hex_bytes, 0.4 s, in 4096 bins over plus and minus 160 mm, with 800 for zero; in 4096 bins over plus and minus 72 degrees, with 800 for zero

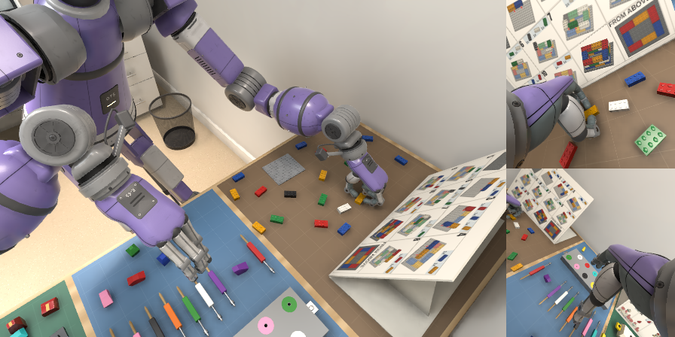R -140 430 231, 0 100 0, 85 0 -52, 96, tips 15 -12 123, 21 106 124, 4 106 125, -13 107 122. L 258 657 467, 0 100 0, -77 1 64, 7, tips 18 -30 107, 18 -61 108, 6 -43 74, -10 -40 66. Base. Camera 655, -3 75 67, 100 4 0

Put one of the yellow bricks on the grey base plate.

8008008008008008000008008008008008008008008008008008008008008007F9800800800FA48077DB7ED80B8247EF8008008008008007F3800800800
